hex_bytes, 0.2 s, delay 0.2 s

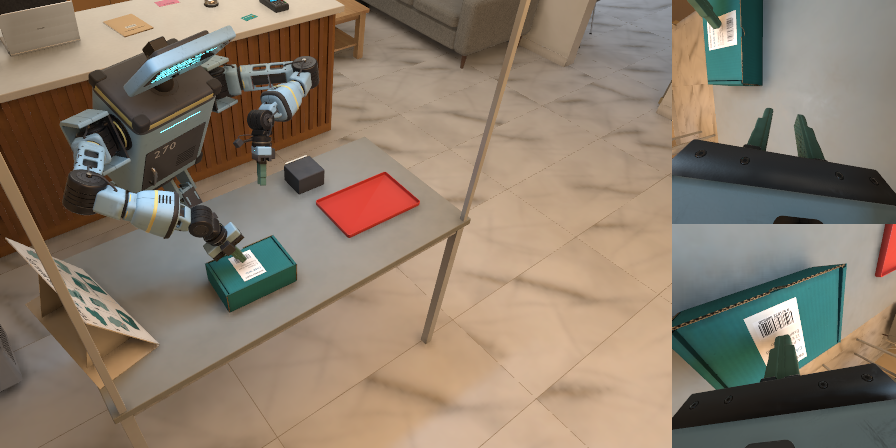R -245 1250 1126, 47 87 14, 73 -47 49, 0. L -209 1187 1426, 2 84 -54, -31 51 80, 31. Base. Camera 2178, 3 70 72, 100 -4 0

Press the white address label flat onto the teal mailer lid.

8277DE843800800800FFF6639B06BD688782805B01800800800
